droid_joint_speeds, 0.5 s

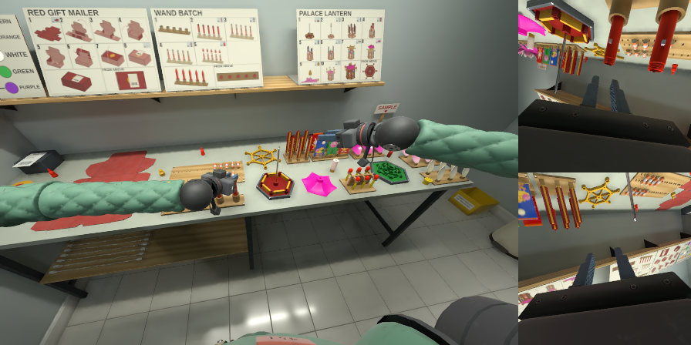R joints 121 87 -122 138 52 -30 42, 649 -330 302, 78 46 -42, -51 86 0, 36. L joints 76 47 -96 137 9 -63 82, 643 17 157, 78 -45 -44, 49 87 -2, 21. Torso joints 628. Base. Camera 142 -15 614, 74 -11 -67, -15 -99 0

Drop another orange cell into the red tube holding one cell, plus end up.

[0.00, 0.00, 0.00, 0.00, 0.01, 0.00, 0.00, 0.67, 0.33, -0.20, -0.01, -0.52, 1.47, 0.10, -0.35, 0.81, -0.002, 0.000, 0.000, 0.000]
